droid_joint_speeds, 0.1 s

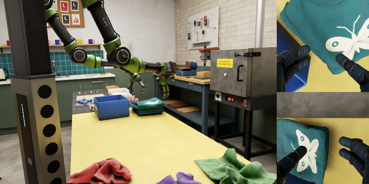R joints 17 17 65 63 -71 80, 640 -248 964, 31 25 -92, -40 -84 -36, 56, tips 0 -37 146, 12 36 147, -12 36 147. L joints -21 23 61 38 -58 118, 595 -51 958, 2 -7 -100, 34 -94 7, 45, tips 0 32 145, 12 -30 146, -12 -30 146. Torso joints 836. Base. Camera -535 -1055 1227, 74 65 -17, 65 -76 -4

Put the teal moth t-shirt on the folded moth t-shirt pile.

[0.00, 0.00, 0.00, 0.00, 0.00, 0.00, 0.56, 0.000, 0.000, 0.000, 0.000, 0.000, 0.000, 0.000, 0.000, 0.000, 0.11, 0.03, -0.12, -0.29, 0.29, 0.51, 0.64, 0.000, 0.000, 0.000, 0.000, 0.000, 0.000, 0.000, 0.000, 0.000, 0.000, 0.000, 0.000, 0.00]
